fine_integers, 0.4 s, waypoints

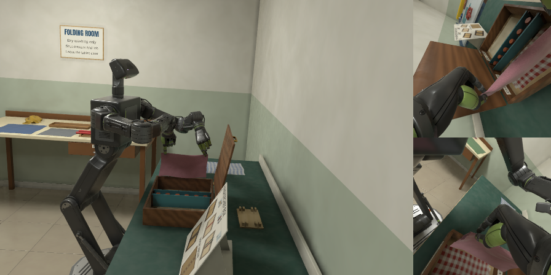R 300 17 233, 1 1 -100, -22 97 1, 0, tips 14 32 125, 18 45 124, 6 45 64, -10 43 57, -21 42 52. L 517 56 235, 39 9 -92, -22 98 0, 0, tips 13 -38 123, 17 -51 124, 7 -45 63, -10 -43 56, -22 -41 51. Base. Camera 903 -1809 777, -20 95 -23, 97 22 6
29993,1693,23328,-3506,31124,151,0,1437,3223,12473,1824,4523,12366,613,4501,6378,-1016,4303,5724,-2143,4162,5176,51733,5597,23467,-2966,27174,686,0,1281,-3756,12324,1688,-5084,12405,657,-4521,6261,-1018,-4284,5578,-2189,-4150,5110,0,0,0

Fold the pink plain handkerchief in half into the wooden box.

30064,1886,23311,-3504,31137,111,0,1531,4147,12208,1858,3948,12116,611,4504,6305,-1024,4308,5717,-2150,4133,5101,51797,5825,23403,-2982,27188,662,0,1680,-5143,11858,1902,-4018,11990,654,-4444,6330,-1066,-4242,5592,-2123,-4067,5183,2176,-10763,-3
